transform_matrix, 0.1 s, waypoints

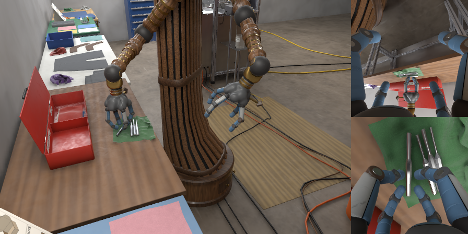R -149 -634 887, 0 0 -100, 87 -49 0, 36, tips 0 -27 179, 27 0 179, 0 28 178, -27 0 178. L 331 -480 983, -50 -14 -86, 78 -51 -36, 160, tips 0 89 179, 90 0 179, 0 -90 179, -90 0 179. Base. Camera 654 -1505 1599, -42 75 -51, 88 47 -3
right matrix: 0.488 0.873 0.000 -0.149 0.873 -0.488 0.000 -0.634 0.000 0.000 -1.000 0.887; gripper: 0.036; thumb: 0.000 -0.027 0.179; index: 0.027 0.000 0.179; middle: 0.000 0.028 0.178; ring: -0.027 0.000 0.178
left matrix: 0.385 0.779 -0.495 0.331 0.848 -0.510 -0.144 -0.480 -0.364 -0.365 -0.857 0.983; gripper: 0.160; thumb: 0.000 0.089 0.179; index: 0.090 0.000 0.179; middle: 0.000 -0.090 0.179; ring: -0.090 0.000 0.179
base: 0.000 0.000 0.000

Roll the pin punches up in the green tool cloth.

right matrix: 0.502 0.865 0.000 -0.151 0.865 -0.502 0.001 -0.634 0.001 -0.001 -1.000 0.882; index: 0.026 0.000 0.179; middle: 0.000 0.027 0.178; ring: -0.026 0.000 0.178
left matrix: 0.384 0.779 -0.496 0.331 0.848 -0.510 -0.143 -0.480 -0.364 -0.365 -0.857 0.983; gripper: 0.159; thumb: 0.000 0.090 0.179; index: 0.090 0.000 0.178; middle: 0.000 -0.089 0.178; ring: -0.090 0.000 0.178
base: 0.000 0.000 -0.001
